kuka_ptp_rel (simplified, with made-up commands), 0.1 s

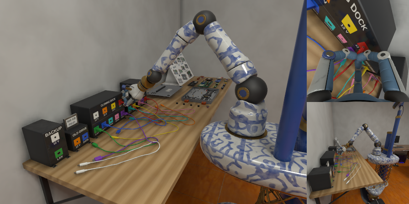R joints 27 37 26 111 23 -14 26, 676 -34 113, 76 0 -65, 30 -89 34, 1, tips 0 -10 132, 3 2 129, -10 7 133. Torso joints 495. Base. Camera 41 841 494, 43 -83 -34, -89 -45 -4

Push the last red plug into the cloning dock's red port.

PTP_REL {A1 -0.55, A2 0.07, A3 -0.51, A4 -0.34, A5 0.12, A6 0.03, A7 -0.50}
GRIP(0.0)
